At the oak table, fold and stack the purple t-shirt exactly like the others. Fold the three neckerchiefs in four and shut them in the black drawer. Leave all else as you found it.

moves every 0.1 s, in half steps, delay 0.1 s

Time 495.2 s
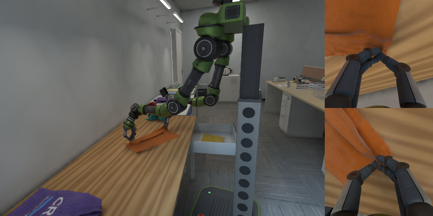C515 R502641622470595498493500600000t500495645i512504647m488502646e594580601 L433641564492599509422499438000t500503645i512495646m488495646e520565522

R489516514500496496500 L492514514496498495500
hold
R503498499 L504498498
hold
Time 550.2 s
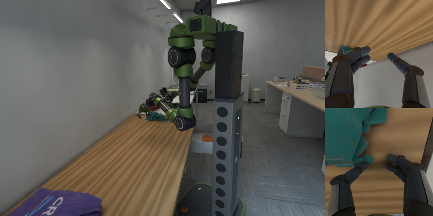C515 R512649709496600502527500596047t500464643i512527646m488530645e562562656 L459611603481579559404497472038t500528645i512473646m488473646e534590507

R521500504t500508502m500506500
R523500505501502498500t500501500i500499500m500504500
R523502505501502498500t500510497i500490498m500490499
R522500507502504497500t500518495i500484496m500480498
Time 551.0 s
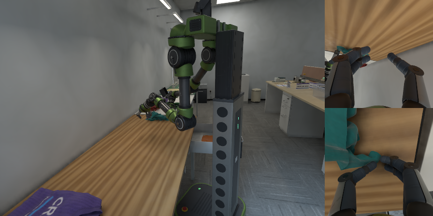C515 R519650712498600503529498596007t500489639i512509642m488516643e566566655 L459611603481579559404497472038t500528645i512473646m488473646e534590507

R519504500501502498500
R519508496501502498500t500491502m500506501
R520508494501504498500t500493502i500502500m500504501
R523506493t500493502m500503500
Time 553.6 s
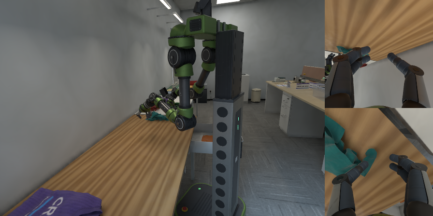C515 R517640712500600500591500542048t500467646i512532647m488532647e574576643 L459611603481579559404497472038t500528645i512473646m488473646e534590507

R488498497500544500500
R488500497500546500500
R490502496500544500500
R489504498500544500500
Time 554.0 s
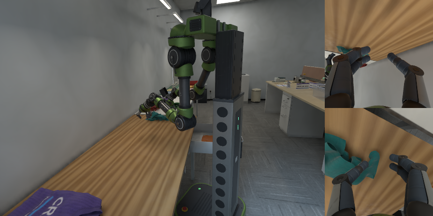C515 R515640712501600499599500517048t500467646i512532647m488532647e574578640 L459611603481579559404497472038t500528645i512473646m488473646e534590507

R490508496500544500500
R493510496502538501500
R497506498
hold
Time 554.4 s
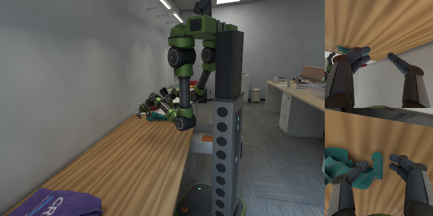C515 R514642712500600499600500493048t500467646i512532647m488532647e575580637 L459611603481579559404498472038t500528645i512473646m488473646e534590507

hold
hold
R501506498501500498500
R501512498
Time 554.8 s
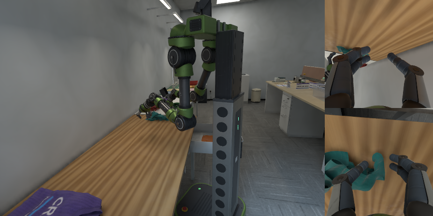C515 R514642712500600500600500491048t500467646i512532647m488532647e575580636 L459611603481579559404498472038t500528645i512473646m488473646e534590507

R499518497
R498520499
R498520499500502500500
R500518500
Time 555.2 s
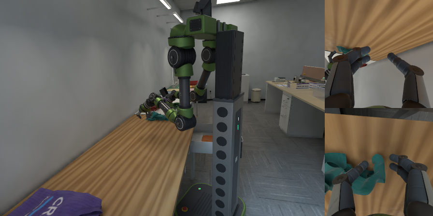C515 R513646712501600500600499490048t500467646i512532647m488532647e574580637 L459611603481579559404498472038t500528645i512473646m488473646e534590507

R500512500
hold
hold
hold
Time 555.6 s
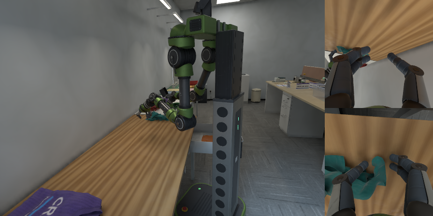C515 R513648713501600500599499490048t500467646i512532647m488532647e574579637 L459611603481579559404498472038t500528645i512473646m488473646e534590507

hold
R500500496
R500504496
R501506498
R501508498
R501506498
R501506498
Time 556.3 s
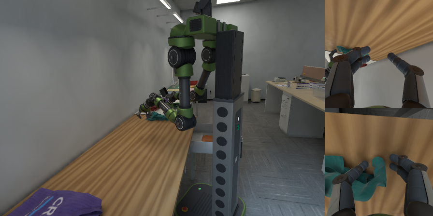C515 R513649713501600499599499490048t500467646i512532647m488532647e574579637 L459611603481579559404498472038t500528645i512473646m488473646e534590507

R501506498
hold
hold
hold
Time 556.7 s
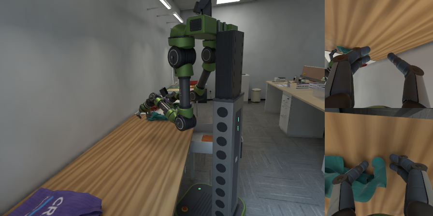C515 R513649713501600500599499490047t500468645i512532647m488532647e574579638 L459611603481579559404498472038t500528645i512473646m488473646e534590507

hold
Rt500505500i500495500m500495500
hold
Ri500495500m500495500
Rt500505500i500495500m500495500
Rt500505500i500495500m500495500
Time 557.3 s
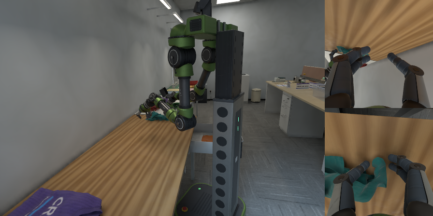C515 R513649713500600500599500490041t500471646i512528647m488529647e574579638 L459611603481579559404498472038t500528645i512473646m488473646e534590507

Rt500505500i500495500m500495500
Rt500505500i500495500m500495500
Rt500505500i500495500m500495500
Rt500505500i500495500m500495500
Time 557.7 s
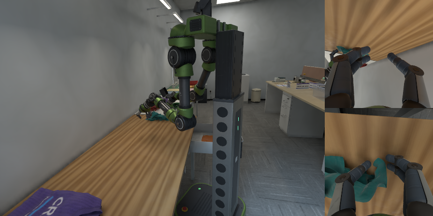C515 R513649713500600500599500490031t500474646i512522647m488524647e574579638 L459611603481579559404498472038t500528645i512473646m488473646e534590507

Rt500505500i500495500m500495500
Rt500506500i500495500m500495500
Ri500495500m500495500
Rt500506500i500495500m500495500
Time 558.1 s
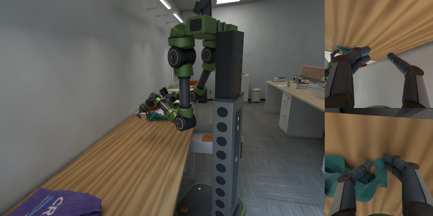C515 R513649713500600500599500490022t500478646i512516647m488518647e574579638 L459611603481579559404498472038t500528645i512473646m488473646e534590507

Rt500506500i500495500m500495500
Rt500506500i500495500m500495500
Rt500506500i500495500m500495500
Rt500506500i500495500m500495500
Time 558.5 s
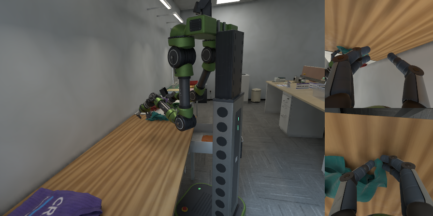C515 R513649713500600500599500490011t500483646i512510647m488512647e574579638 L459611603481579559404498472038t500528645i512473646m488473646e534590507

Rt500506500i500495500m500494500
Rt500507500i500495500m500494500
Rt500507500i500494500m500494500
Rt500507499m500494499
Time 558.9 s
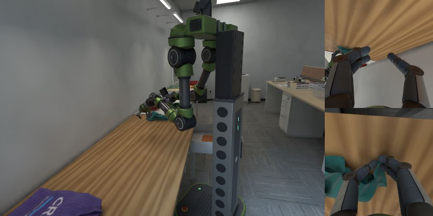C515 R513649713500600500599500490000t500489646i512505647m488506647e574579638 L459611603481579559404498472038t500528645i512473646m488473646e534590507

Rt500507499i500496499m500495499
Rt500507499i500497499
Rt500507499m500496499
Rt500510495i500492497m500491496
R507506497t500519490i500485493m500484492
